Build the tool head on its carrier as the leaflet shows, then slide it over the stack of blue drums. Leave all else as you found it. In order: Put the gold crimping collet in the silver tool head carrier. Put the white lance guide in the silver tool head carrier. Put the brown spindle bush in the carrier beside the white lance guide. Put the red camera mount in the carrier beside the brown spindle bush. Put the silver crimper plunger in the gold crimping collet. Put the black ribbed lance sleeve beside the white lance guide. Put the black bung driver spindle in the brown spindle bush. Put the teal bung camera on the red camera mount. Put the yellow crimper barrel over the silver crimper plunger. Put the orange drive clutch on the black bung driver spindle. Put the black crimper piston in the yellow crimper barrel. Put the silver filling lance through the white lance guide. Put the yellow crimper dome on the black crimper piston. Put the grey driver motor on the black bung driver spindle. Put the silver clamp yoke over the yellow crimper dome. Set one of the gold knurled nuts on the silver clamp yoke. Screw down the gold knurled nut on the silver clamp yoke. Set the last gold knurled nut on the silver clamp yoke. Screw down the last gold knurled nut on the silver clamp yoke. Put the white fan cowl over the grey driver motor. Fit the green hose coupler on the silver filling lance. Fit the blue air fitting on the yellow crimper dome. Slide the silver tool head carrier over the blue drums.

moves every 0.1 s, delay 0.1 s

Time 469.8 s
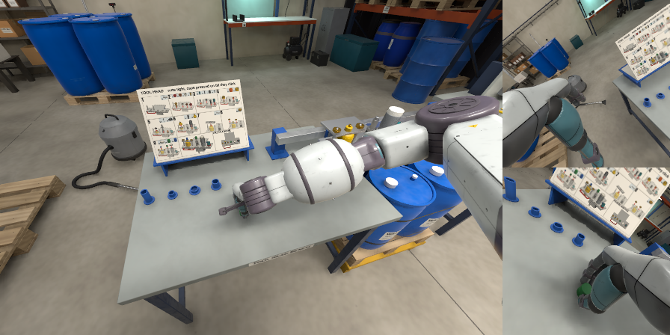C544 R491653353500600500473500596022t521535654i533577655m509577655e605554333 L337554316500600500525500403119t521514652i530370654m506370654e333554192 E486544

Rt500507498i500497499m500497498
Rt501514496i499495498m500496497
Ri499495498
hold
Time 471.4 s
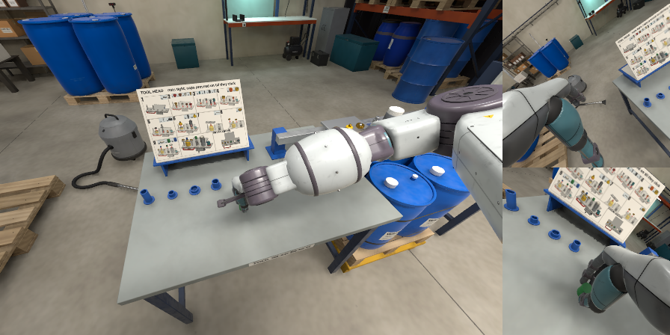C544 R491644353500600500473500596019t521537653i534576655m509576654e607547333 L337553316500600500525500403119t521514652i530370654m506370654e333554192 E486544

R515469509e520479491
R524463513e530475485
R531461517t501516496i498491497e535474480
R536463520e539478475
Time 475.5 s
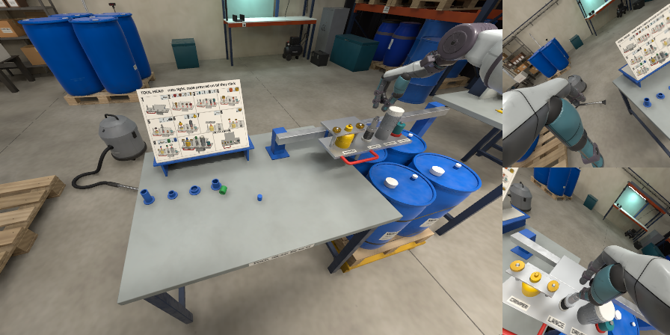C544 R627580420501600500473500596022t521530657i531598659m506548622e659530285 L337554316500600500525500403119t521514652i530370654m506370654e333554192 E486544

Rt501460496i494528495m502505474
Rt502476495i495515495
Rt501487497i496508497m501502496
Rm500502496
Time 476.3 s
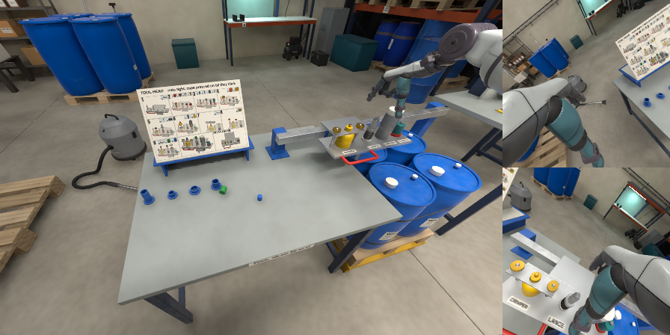C544 R626580420501600500473500596084t521486652i522627653m508554593e659530285 L337554316500600500525500403119t521514652i530370654m506370654e333554192 E486544

R470503491500502500500t500508501i500487501
R459506489500504500500t500510501i500489500
R452509487500504500500t500510500i500490500e498498501
R449509487500504501500t500511500i500490500e497495504
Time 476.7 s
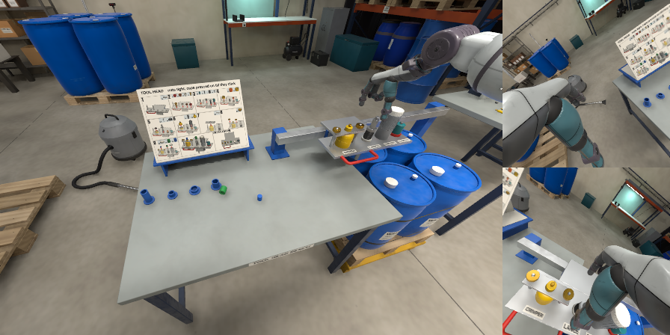C544 R610583416501600500478500597064t521498653i521610655m508555593e659530284 L337553316500600500525500403119t521514652i530370654m506370654e333554192 E486544

R449510486500504501500t500511500i500489500
R449511486500505500500t500511500i500489500
R450513486499505500500t500511500i500495500
R450515487499504500500t500510500i500495500e490495515
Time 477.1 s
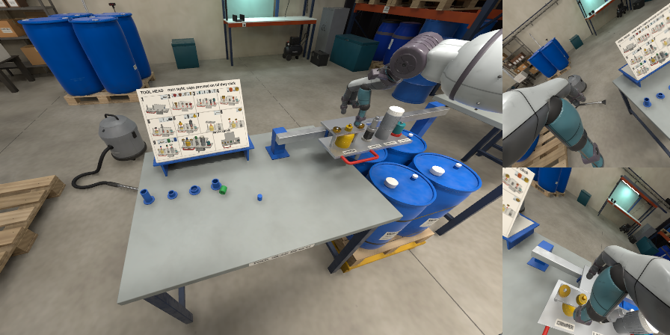C544 R591586410501600500484500599046t521510653i521598655m508554593e657529287 L337553316500600500525500403119t521514652i530370654m506370654e333554192 E486544

R451516487500504500500t500499500i500498500e489495517
R450517487500504500500t500502500i501493500m500500499e487496519
R451518486500504500500t500500499i500499500m500500501e484497522
R452519487500504500500t500505500m500500501e483498523
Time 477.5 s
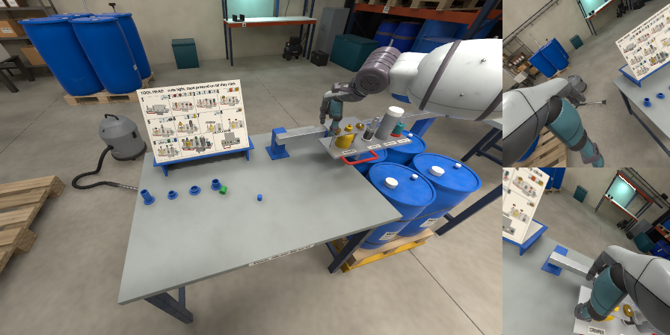C544 R569594405501600500490500600039t521515653i522594655m508554592e653528294 L337554316500600500525500403119t521514652i530370654m506370654e333554192 E486544

R452520487499504500500t500505500e481499525
R452522487499504500500t500505500i500495499m500500499e477499528
R453522488500504500500t500501500i499500500m500500499e475499527
R453522488500504500500t500501500i500501500e473501528
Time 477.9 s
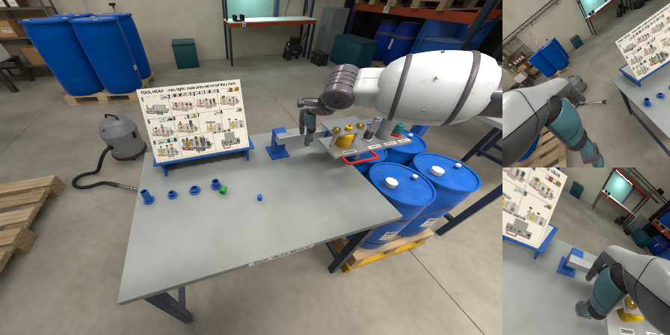C544 R549602399501600500497500600033t522520653i522593654m508554593e644527305 L337553316500600500525500403119t521514652i530370654m506370654e333554192 E486544

R453522488500505500500m500500501e469502530
R453524487500505500500e467505530
R454524488500504500500e465505529
R454524488500504500500e464507528
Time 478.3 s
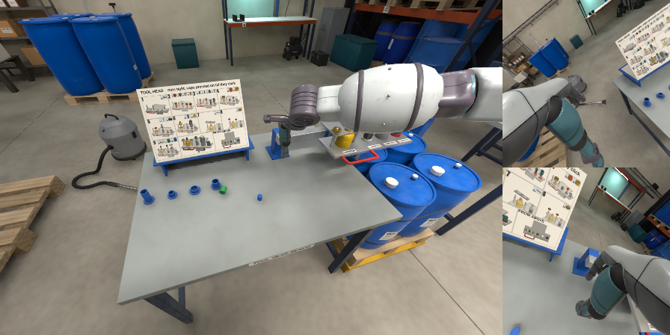C544 R529612394500600500504500600034t521521653i522595655m508554593e631528318 L337553316500600499525499403119t521514652i530370654m506370654e333554192 E486544

R454524488500504500500e460509528
R454526487500504500500e458512527
R454524489500504500500e457512525
R455525488500504500500e455514523
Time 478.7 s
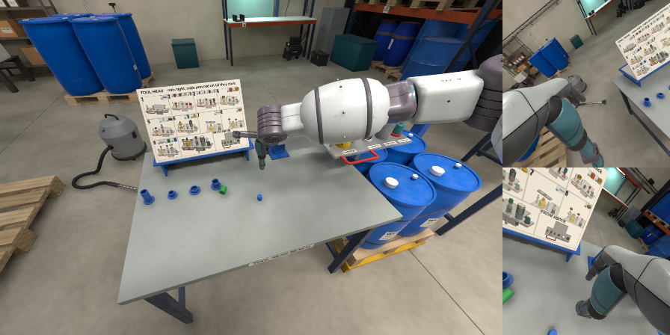C544 R506624389500600500511500599034t521521653i522595655m508554593e609533332 L337553316500600499525499403119t521514652i530370654m506370654e333554192 E486544

R454525488500504500500e454515521
R454526488500505500500e453517519
R455526487501505500500e450518517
R456525488501504500500e451517514
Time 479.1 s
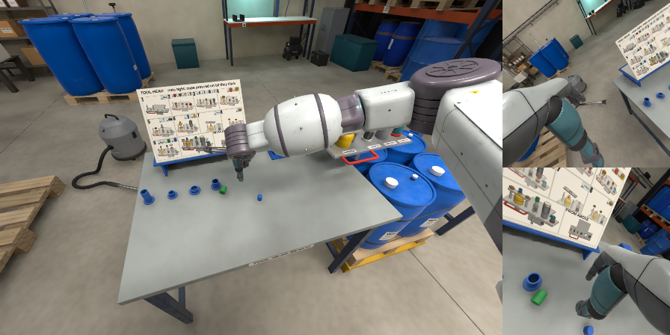C544 R489634384500600499517501599034t521521653i522595655m508554593e594538339 L337553316500600499525500403119t521514652i530370654m506370654e333554192 E486544

R459524489500503500500
R465521491500503500500
R476516493500503500500
R487511496
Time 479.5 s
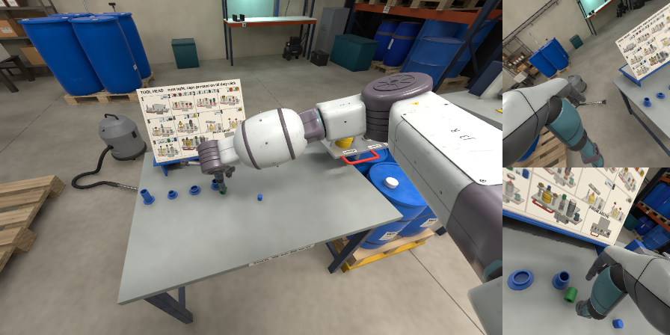C544 R472644380500600499523500597034t521521653i522595655m508554593e573548344 L337553316500600500525500403119t521514652i530370654m506370654e333554192 E486544

R495506498
hold
hold
hold
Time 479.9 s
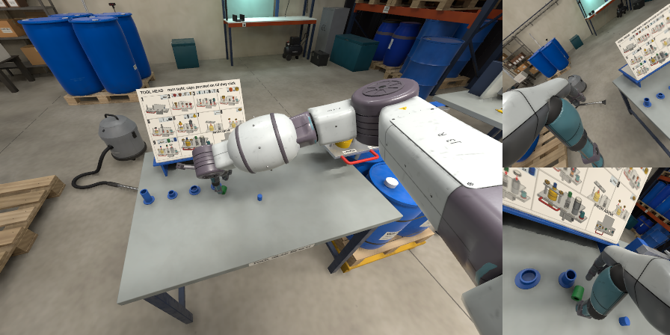C544 R470646379500600500523500597034t521521653i522595655m508554593e571549344 L337553316500600500525500403119t521514652i530370654m506370654e333554192 E486544

hold
R500506502500499500500e498500500
R499513502501498500500e497504500
R499517502e498509499
R500518501500499500500e498510499
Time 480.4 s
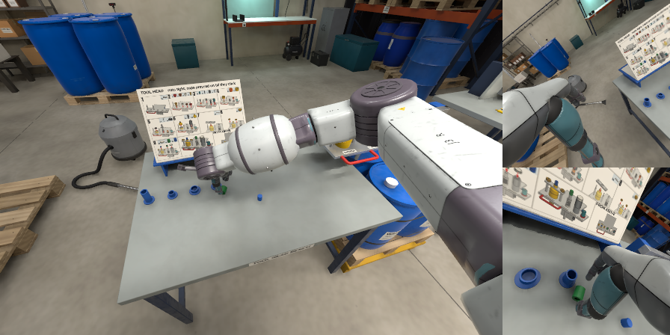C544 R470649380500600500521500598034t521521653i522595655m508554593e570551344 L337553316500600500525500403119t521514652i530370654m506370654e333554192 E486544

R500514501e499508499
R500511500e498506500
R499505499
R499502499
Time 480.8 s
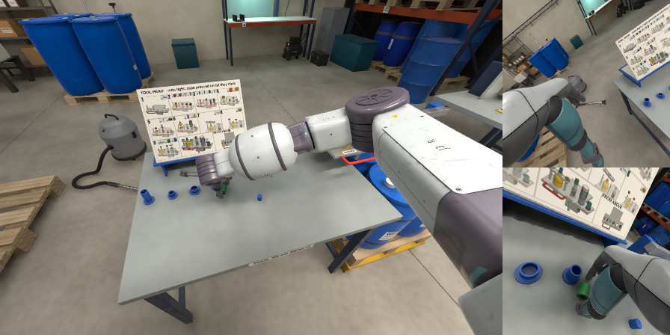C544 R470655380500600500521500598034t521521653i522595655m508554593e570553344 L337553316500600500525500403119t521514652i530370654m506370654e333554192 E486544

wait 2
Rt500502500i500499500
Rt500505500i500495500
Rt500505500
Rt500505500i500495500
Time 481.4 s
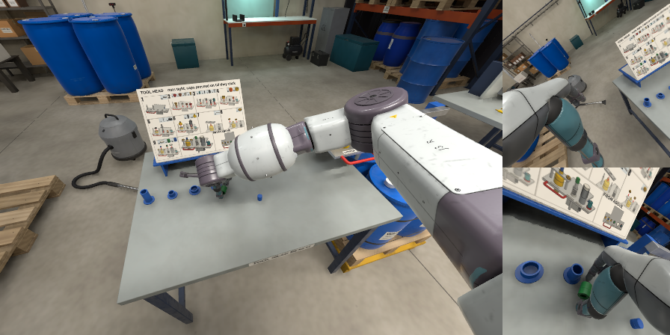C544 R470655380500600500521500598031t522523653i522594655m508554593e569554344 L337553316500600500525500403119t521514652i530370654m506370654e333554192 E486544

Rt500504500i501495500
Rt500504500i501495500
Rt500504500i501495500
Rt500504500i500496500
